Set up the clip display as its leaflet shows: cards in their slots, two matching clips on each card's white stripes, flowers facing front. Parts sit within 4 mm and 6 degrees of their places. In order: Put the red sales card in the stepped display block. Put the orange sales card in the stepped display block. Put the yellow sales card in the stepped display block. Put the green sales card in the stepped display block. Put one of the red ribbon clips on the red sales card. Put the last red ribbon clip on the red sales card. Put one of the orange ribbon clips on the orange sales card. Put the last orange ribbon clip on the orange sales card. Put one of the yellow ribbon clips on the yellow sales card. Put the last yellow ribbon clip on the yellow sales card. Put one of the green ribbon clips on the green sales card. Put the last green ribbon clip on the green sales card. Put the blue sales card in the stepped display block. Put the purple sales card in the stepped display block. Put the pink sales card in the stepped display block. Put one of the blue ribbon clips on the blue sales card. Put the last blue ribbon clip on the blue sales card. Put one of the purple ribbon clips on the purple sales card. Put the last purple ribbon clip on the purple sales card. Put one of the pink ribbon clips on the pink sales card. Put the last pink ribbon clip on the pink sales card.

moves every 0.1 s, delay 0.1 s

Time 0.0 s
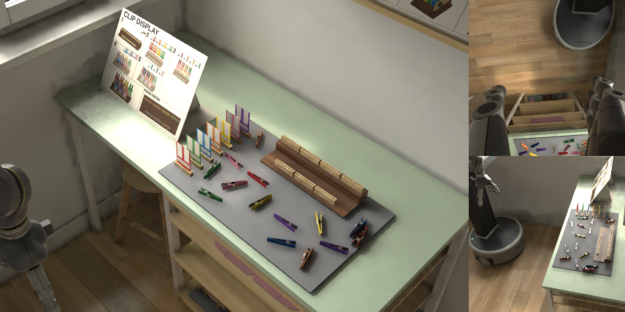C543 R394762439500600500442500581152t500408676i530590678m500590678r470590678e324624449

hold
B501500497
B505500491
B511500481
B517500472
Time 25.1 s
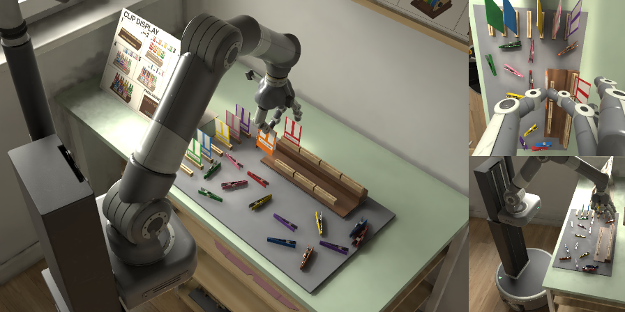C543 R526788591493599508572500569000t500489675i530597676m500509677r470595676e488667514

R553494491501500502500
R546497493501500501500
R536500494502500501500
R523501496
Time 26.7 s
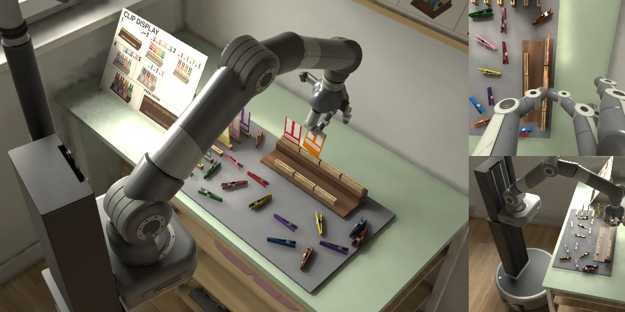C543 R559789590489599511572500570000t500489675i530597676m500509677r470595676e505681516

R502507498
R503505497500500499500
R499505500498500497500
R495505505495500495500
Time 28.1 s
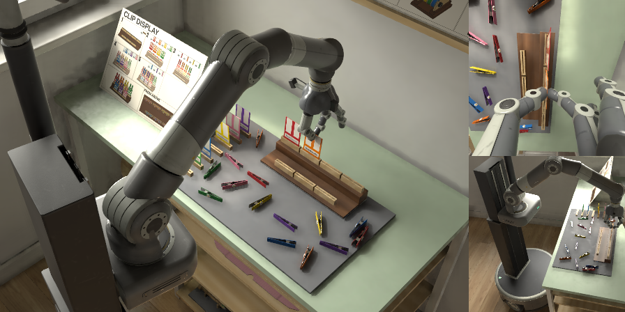C543 R557796592500600501572500569000t500489675i530597676m500509677r470595676e501682524

hold
Rt500503499m500495498
Rt500501500m500499500
Rt500498500m500501500
Rt500497500m500503500
R500497500t500496500m500504500
R499492500t500494500i500508496m500506500r500508496
R495486502i500516491r500516491
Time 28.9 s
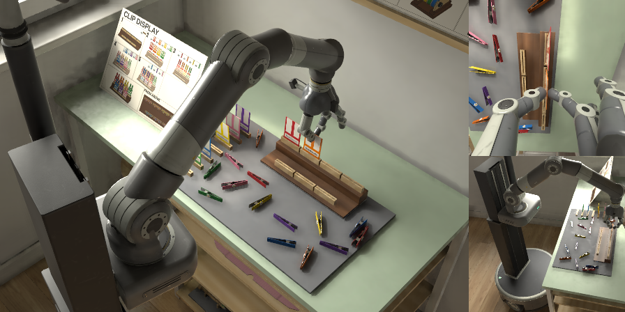C543 R557796592500600501572500569002t500486676i530597676m500512677r470595676e501682523

R488483505499500500500t500496500i500520487r500517490
R476484510i500516488r500516490
R465488514i500512490r500512492e485488500
R456495517i500508493r500510493
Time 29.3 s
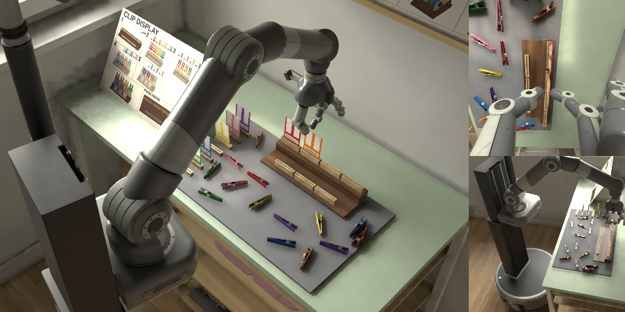C543 R551789594500600500572500569012t500482676i530616664m500517678r470613666e497679523

R452502519r500507494
R449508520r500504496
R449509520
R450510520i500501499r500505496
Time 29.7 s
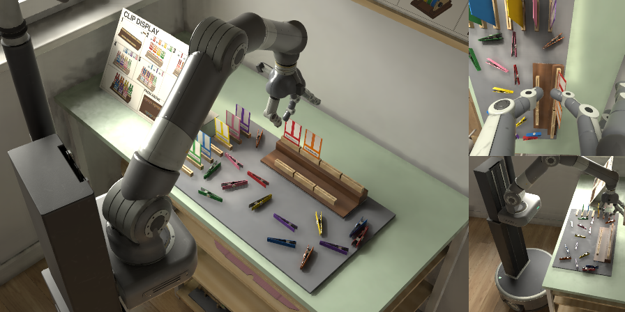C543 R531790603500600500572500569012t500481676i530624658m500517678r470621660e489675526

R450510520r500505496
R449510520
R450510519
R454510517
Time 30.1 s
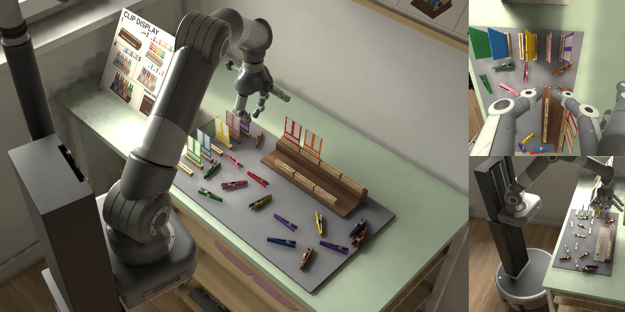C543 R508794612500600500572500569012t500481676i530624657m500517678r470624658e480675531

R461509515
R474506511
R485504506501499500500
R493502502
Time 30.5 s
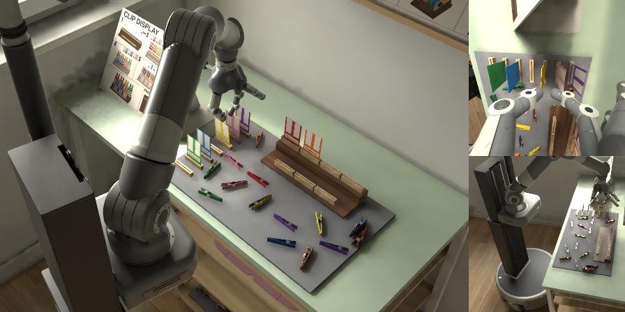C543 R491798618500600499572500569012t500481676i530624657m500517678r470624657e474676537

R497500501
hold
R500500500
hold
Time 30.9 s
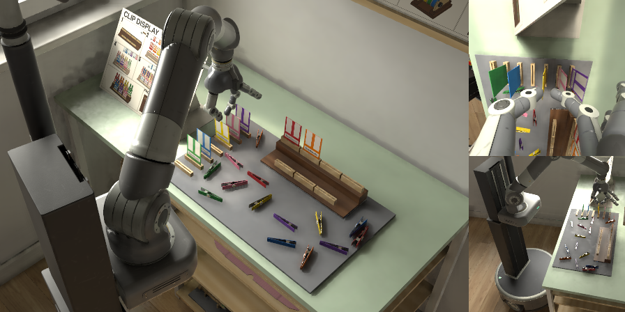C543 R490799619500600500571500570012t500481676i530624657m500517678r470624657e473676537

hold
R499503499
R499508498
R498513498
R498516498
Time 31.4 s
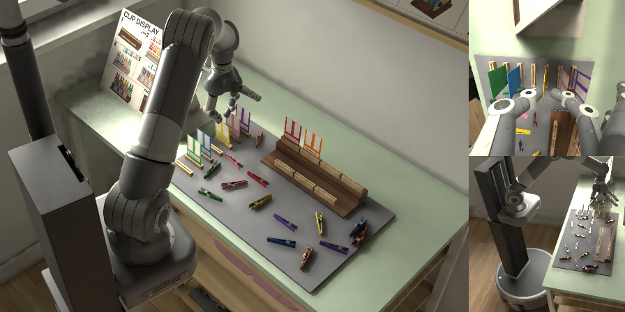C543 R489801619500600500572500570012t500481676i530624657m500517678r470624657e474677537

R499514498
R500509499500501500500
hold
R500501500
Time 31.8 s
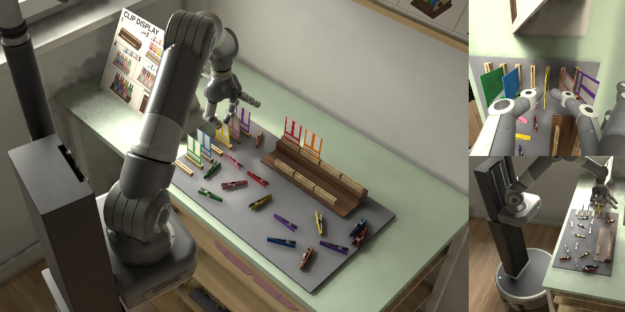C543 R489806618500600500572500569012t500481676i530624657m500517678r470624657e474679539

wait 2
Rt500504500m500497500
Rt500505500m500496500
R501500500t500505500
R501500501t500505500m500496500
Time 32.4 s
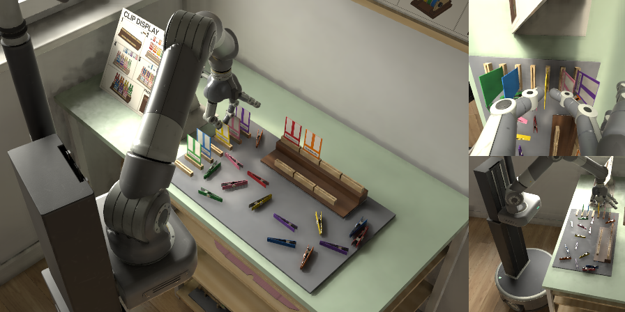C543 R489806618500600500572500569006t500484676i530624657m500514678r470624657e474679539

R502500501t500505500m500496500
R502500501t500505500m500496500
R501500501m500496500
R500499500t500501499i500500501m500498499
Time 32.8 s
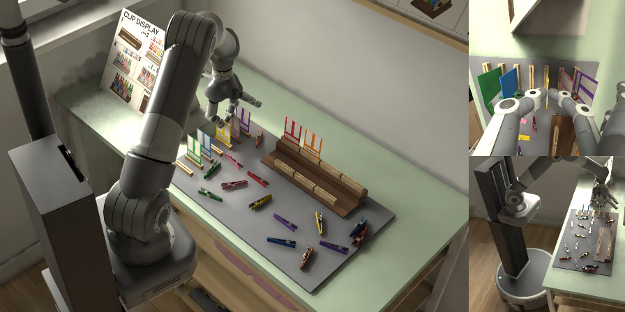C543 R489806619500600500572500569000t500489676i530624657m500511678r470624657e474679540

R500497500t500504498i500497503m500493497r500498502
R500493500t500507497i500493506m500489495r500493506
R502486498t500507497i500493506r500492507
R507482495t500508497i500492506m500489495r500492507
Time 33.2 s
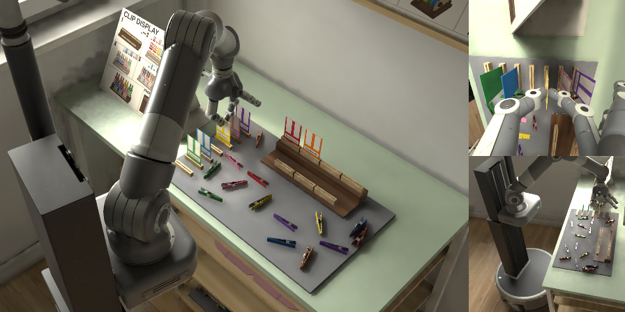C543 R489804619500600500572500569000t500490676i530620661m500510678r470621661e474679539

R518481489501500501500i500492506r500492506
R529483483t500507497i500492506r500492506
R540486477501500502500i500492505r500493505
R545489474502500502500i500492505
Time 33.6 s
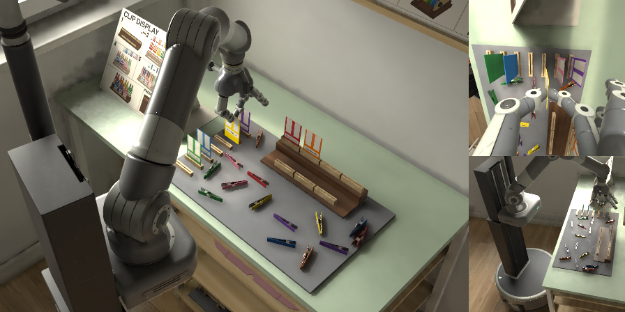C543 R499796613499600501572500569000t500490676i530611668m500510678r470611668e476674533

R548490472502500502500i500492505r500498501
R547491472501500502500i500492505
R547492472501500502500i500493504r500499501
R547493472502500502500i500496502r500496502
